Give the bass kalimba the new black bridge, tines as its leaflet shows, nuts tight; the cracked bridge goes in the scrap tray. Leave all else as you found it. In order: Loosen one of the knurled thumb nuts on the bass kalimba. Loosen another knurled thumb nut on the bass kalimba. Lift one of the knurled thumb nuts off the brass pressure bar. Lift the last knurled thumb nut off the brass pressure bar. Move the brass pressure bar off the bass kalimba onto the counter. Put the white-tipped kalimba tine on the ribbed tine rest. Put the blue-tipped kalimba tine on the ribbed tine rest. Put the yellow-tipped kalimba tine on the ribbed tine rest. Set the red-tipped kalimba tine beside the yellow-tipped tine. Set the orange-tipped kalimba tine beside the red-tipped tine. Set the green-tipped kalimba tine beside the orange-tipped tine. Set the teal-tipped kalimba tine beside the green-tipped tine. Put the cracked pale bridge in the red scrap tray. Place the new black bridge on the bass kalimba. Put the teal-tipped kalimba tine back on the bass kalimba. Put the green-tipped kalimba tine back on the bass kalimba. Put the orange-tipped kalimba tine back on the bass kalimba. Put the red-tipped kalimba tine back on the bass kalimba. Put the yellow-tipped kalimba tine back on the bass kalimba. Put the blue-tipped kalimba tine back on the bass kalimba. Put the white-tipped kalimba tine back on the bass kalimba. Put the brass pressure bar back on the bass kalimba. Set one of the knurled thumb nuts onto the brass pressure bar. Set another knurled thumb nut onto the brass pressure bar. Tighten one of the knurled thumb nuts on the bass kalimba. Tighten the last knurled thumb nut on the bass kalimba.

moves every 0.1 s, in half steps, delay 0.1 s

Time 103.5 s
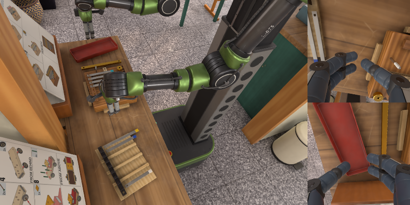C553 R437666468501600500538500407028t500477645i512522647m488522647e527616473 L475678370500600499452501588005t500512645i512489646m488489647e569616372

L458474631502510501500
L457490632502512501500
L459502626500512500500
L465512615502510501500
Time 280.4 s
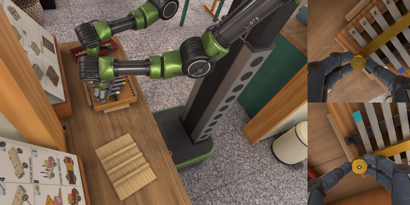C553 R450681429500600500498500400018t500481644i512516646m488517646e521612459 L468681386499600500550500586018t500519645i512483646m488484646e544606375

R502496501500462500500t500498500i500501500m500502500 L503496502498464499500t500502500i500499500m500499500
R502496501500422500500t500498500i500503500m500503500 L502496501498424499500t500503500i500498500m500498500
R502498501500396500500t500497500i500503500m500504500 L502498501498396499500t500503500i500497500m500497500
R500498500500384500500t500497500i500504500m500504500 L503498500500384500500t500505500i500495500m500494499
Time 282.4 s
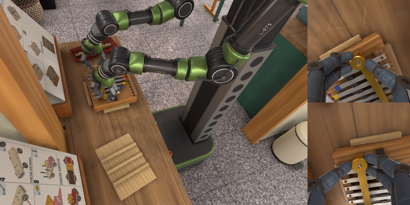C553 R450681429500600500596500529020t500481645i512519646m488518646e543619475 L468681386500600500402500522018t500518644i512483646m488483646e571617378

R503496500500510500500t500511496i500490497m500491497 L503496500500510500500
R503496500500528500500 L503496500500528500500
R502496501502554501500 L504496501500554500500
R503498502502582501500 L504498501500582500500
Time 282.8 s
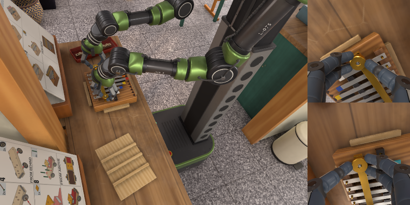C553 R450681429500600500598500522019t500482644i512518646m488517646e543619475 L468681385500600500404500529018t500518644i512483646m488483646e571617378

R503498502502604501500 L504498501500604500500
R503498502502618501500 L504498501502618501500
R503498502502622501500t500513496i500490497m500490497 L504496501502624501500
R503498502502624501500t500512496i500491497m500491497 L504496501503626500500
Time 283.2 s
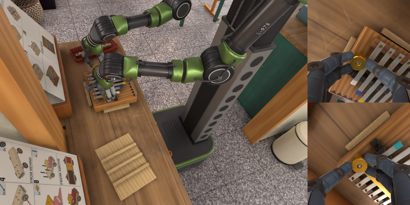C553 R450681429501600500595499469019t500481644i512518646m488517646e540619472 L468681386501600499433501574018t500519644i512483646m488483645e567616377

R503498502502624501500i500490497 L504496501503626500500
R503498502502624501500i500491497 L504496501503626500500
R503496502502624501500 L504496501503626500500
R504496501503624500500 L504496501501626498500
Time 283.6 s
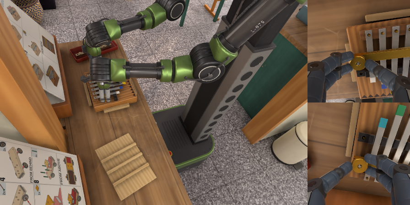C553 R450681429500600499555500417019t500481644i512518646m488517646e531616465 L468681386500600499493501600018t500519644i512483646m488483645e557612375

R504498501501614498500t500514495i500489496m500490496 L504496501501616498500
R504496501501596498500t500515494i500488496m500488496 L504496501501598498500
R504496501501566498500t500508497i500494498m500494498 L504496501502566497500t500492497i500506498m500506498
R503498500500476500500t500499500i500501500m500500501 L503498500500476500500t500501500i500500501m500501500
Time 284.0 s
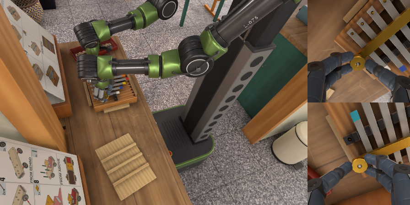C553 R450681429500600500499500400018t500482644i512517646m488517646e522613460 L468681386499600499551501586018t500518644i512483646m488483645e546607375

Rt500498500i500502500m500501500 Lt500502500i500499500m500499500
Rt500497500i500504500m500502500 Lt500502500i500497500m500497500
Rt500497500i500504500m500503499 Lt500503500i500496500m500496500
Rt500495500i500506500m500506499 Lt500503500i500497500
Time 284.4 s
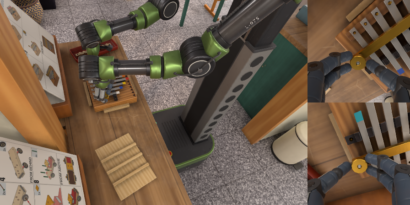C553 R451681429500600500513500401024t500478645i512520646m488519647e523613460 L468681386499600499538501593023t500521644i512481646m488480646e547608375

Rm500506500 Lt500502500i500497500
Rt500497501 L502500501500498500500t500502500i500496500m500497500
L502498501500484500500t500502501
L503498502500462500500t500502501m500497501
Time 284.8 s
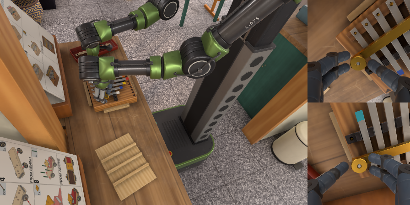C553 R450681429500600500515500401034t500474645i512525646m488525646e524613460 L468681386499600499535501594031t500524644i512476647m488477646e547608375

L502498501502430501500t500502501
L502498501502404501500i500499500
L502498501502386501500
L502498501502376501500
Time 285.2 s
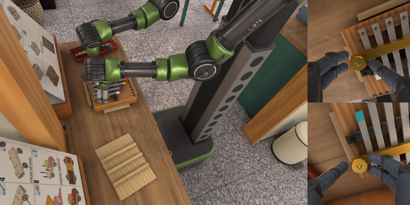C553 R450681429500600500515500401035t500474646i512525646m488525646e524613460 L468681386500600499500501600034t500526645i512475647m488475647e552610375

L502498501500374503500
L500498503500372503500
L500498503500372503500
L500498503500374503500t500497500i500503500m500504500
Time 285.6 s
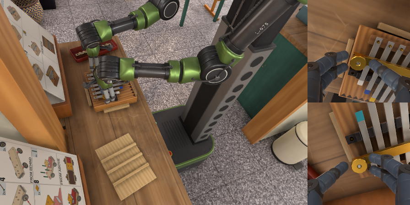C553 R450681429500600500515500401035t500474646i512525646m488525646e524613460 L468681386501600499430502571034t500526645i512475647m488475647e566616377

L500498503500390503500t500489500i500512500m500512500
L499496502500412503500t500496499i500503499m500504499
L499496502500442503500t500499500i500502500m500503500
Lt500498499i500501499m500502499
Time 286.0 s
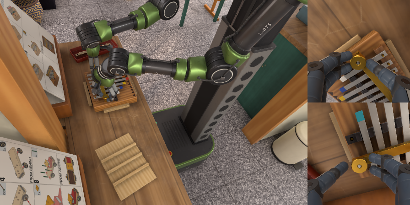C553 R450681429500600500515500401035t500474646i512525646m488525646e524613460 L468681386501600499405501530023t500521645i512480646m488481647e570617378

L502498501t500490497i500508498m500508498
Lt500483494i500514496m500514495
Lt500481492i500516494m500516494
Li500515495
hold
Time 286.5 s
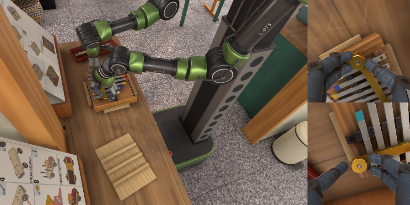C553 R450681429500600500515500401035t500474646i512525646m488525646e524613460 L468681386500600499402500521018t500518644i512482646m488483646e571617379

Lt500483493
hold
L503498502
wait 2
L503498502500518500500
L503498502500540500500
L503498502500570500500
L503498502500594500500
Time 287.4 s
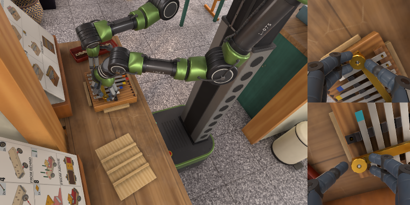C553 R450681429500600500515500401035t500474646i512525646m488525646e524613460 L468681386501600499407501537018t500518644i512482646m488485646e570617378

L503498502502612501500
L503498500500490500500i500516494m500511496
hold
L500498500
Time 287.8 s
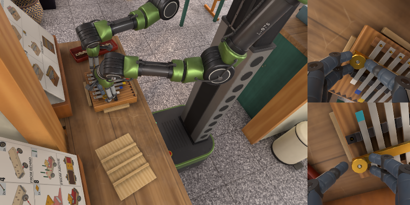C553 R450681429500600500515500401035t500474646i512525646m488525646e524613460 L468681386501600498423502564017t500518644i512482646m488485646e567616377

hold
hold
Lt500486495i500513496m500510497
Lt500495499i500505499m500504499
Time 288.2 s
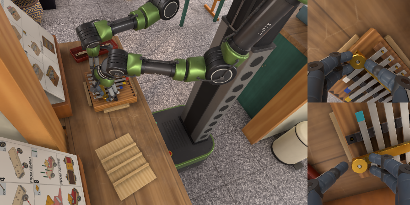C553 R450681429500600500515500401035t500474646i512525646m488525646e524613460 L468681386501600499411501545018t500518644i512482646m488484646e569617378

Lt500501500i500499500m500499500
Lt500502500i500498500m500498500
Lt500503500i500497500m500497500
Lt500504500i500496500m500496500
Lt500506500i500495500m500492500
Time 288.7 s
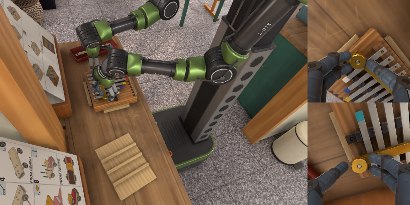C553 R450681429500600500515500401035t500474646i512525646m488525646e524613460 L468681386501600499411501545025t500522645i512478647m488481647e570617378

Lt500504500m500494500
Li500498500
Lt500501501m500498500
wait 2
R502496501
R502484501 L502486501
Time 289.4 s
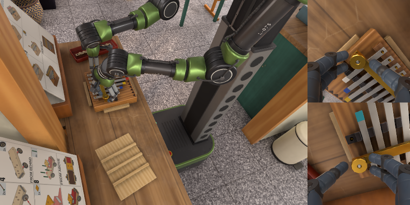C553 R450681429500600500515500401035t500474646i512525646m488525646e524613460 L468681386501600499411501545034t500526646i512475647m488475647e570617378

R502466501 L502472501
R503456502 L504458501
R504456505500498500500 L506454499
R508466516500490500500 L518462493502500501500
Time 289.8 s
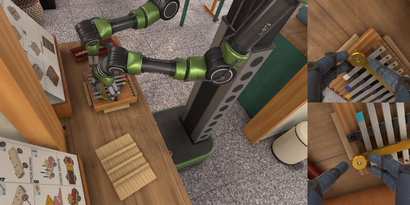C553 R450677429500600500515500401035t500474646i512525646m488525646e524613461 L468678386501600499411501545034t500526646i512475647m488475647e570617378

R512478531500482500500 L531474485
R518482550500470500500 L552478476
R524478565500462500500 L570474469502500501500
R525464571502458501500 L575464466
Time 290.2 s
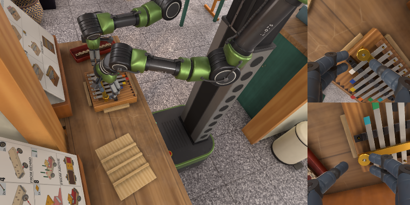C553 R451673433500600499522499403035t500474646i512525646m488525646e528615464 L472673384500600499411501545034t500526646i512475647m488475647e574618377

R526454569502460501500 L572456466
R520454557502466501500 L557456473
R515462543502476501500 L541464481500500500500
R508476526500484500500 L526476489
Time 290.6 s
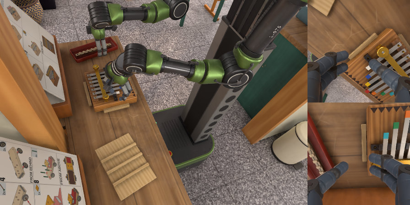C553 R455667443500600500543500410035t500474646i512525646m488525646e537618471 L483667379499600500411499545034t500526646i512475647m488475647e584619377

hold
hold
R503498502
hold
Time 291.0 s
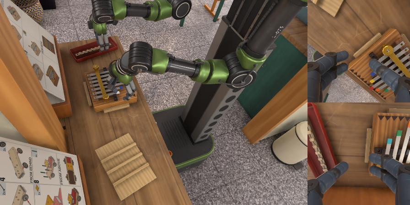C553 R456664447500600500549500413035t500474646i512525646m488525646e540619473 L485664378499600500411499545034t500526646i512475647m488475647e587620377

hold
R501502496502496501500
R497506488500490500500
R493512475500480500500
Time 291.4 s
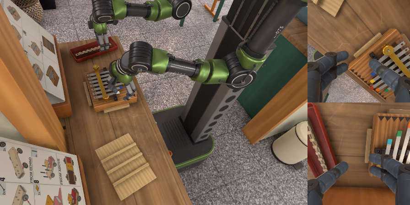C553 R456664447500600500549500413035t500474646i512525646m488525646e540619473 L486664378500600500411500545034t500526646i512475647m488475647e587620377

R491516466500472500500
R488522456500466500500
R486526452499460502500
R484526448499456502500
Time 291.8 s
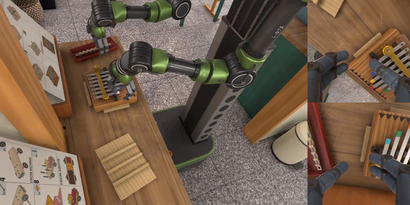C553 R454667442500600500560500420035t500474646i512525646m488525646e539619472 L485664378500600500411500545034t500526646i512475647m488475647e587620377

R484526448499456502500
R484524451499460502500
R486522458499464502500
R491518466500472500500
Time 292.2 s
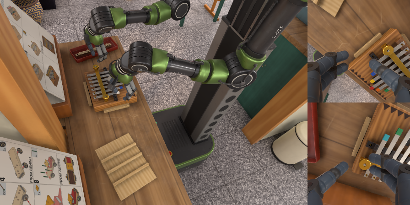C553 R451671434500600500577500436035t500474646i512525646m488525646e537618470 L485664378500600500411500545034t500526646i512475647m488475647e587620377

R495512476500480500500
R498506486
R499502494499494502500
hold
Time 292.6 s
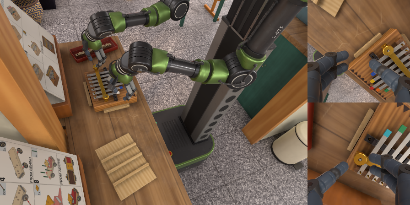C553 R450674429500600500584500446035t500474646i512525646m488525646e536618469 L485664378500600500411500545034t500526646i512475647m488475647e587620377

hold
R502498501
hold
R502500501
R502508501500502500500
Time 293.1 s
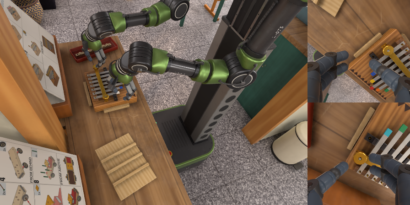C553 R450674429500600500585500447035t500474646i512525646m488525646e536618469 L486664378500600500411500545034t500526646i512475647m488475647e587620377

R502518501500506500500
R503524500
R503528500
R503528500
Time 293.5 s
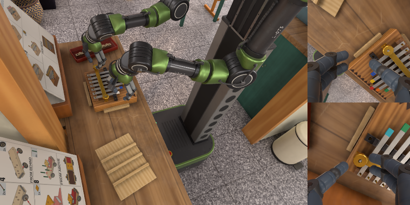C553 R450677429500600500584500445035t500474646i512525646m488525646e536618469 L485664378500600500411500545034t500526646i512475647m488475647e587620377

R502526501
hold
R502508501
hold
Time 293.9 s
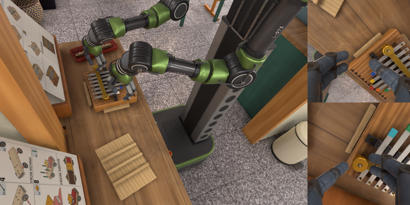C553 R450681429500600500584500445035t500474646i512525646m488525646e536618469 L485664378500600500411500545034t500526646i512475647m488475647e587620377

Rt500504500i500497500m500496500
Rt500505500i500496500
Rt500505500m500496500
Rt500505500i500496500m500496500
Rt500505500i500496500m500496500
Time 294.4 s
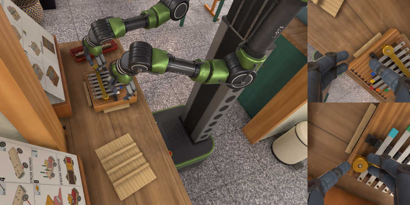C553 R450681429500600500584500445026t500478646i512522646m488522646e536618469 L485664378500600500411500545034t500526646i512475647m488475647e587620377

Rt500505500i500496500m500496500
Rt500501500i500501500m500501500
Rt500505498i500497499m500497499
Rt500510496i500493498m500493498
Rt500513495i500490497m500490497
Rt500512495
Rt500512495i500490497m500490497
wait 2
R503498500500520500500t500517493i500487495m500487495
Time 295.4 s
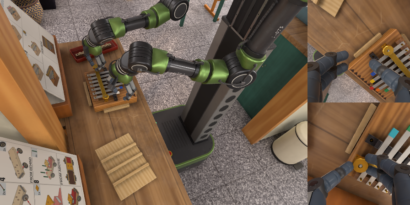C553 R450681429500600500584500445019t500483645i512519646m488519646e536618469 L485664378500600500411500545034t500526646i512475647m488475647e587620377

R503498500500546500500t500518492i500486495m500486495
R503498500500580500500
R504498501500608500500
R503498500500500500500
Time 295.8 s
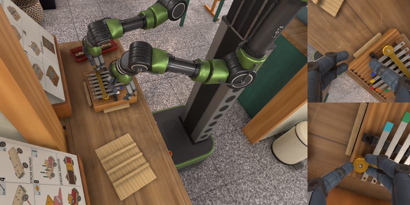C553 R450681429500600499567500426018t500483645i512518646m488518646e533617467 L485664378500600500411500545034t500526646i512475647m488475647e587620377

hold
hold
hold
hold
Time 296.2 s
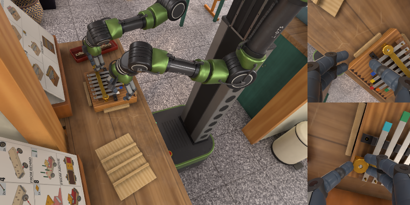C553 R450681429500600499571499430018t500483645i512518646m488518646e533617466 L486664378500600500411500545034t500526646i512475647m488475647e587620377

Rt500517493i500488496
Rt500508497i500494498m500494498
Rt500499500i500499500m500501500
Rt500498500i500501500m500502500
Rt500498500i500503500m500503500
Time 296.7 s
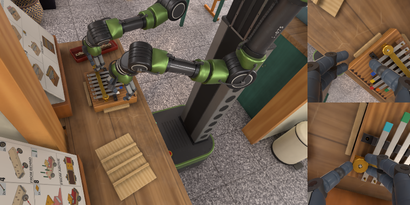C553 R450681429500600499572500431022t500481645i512519646m488520646e533617467 L485664378500600500411500545034t500526646i512475647m488475647e587620377

Rt500497500i500504500m500504500
Rt500494500i500506500m500506500
Rt500494500i500504500m500504500
hold
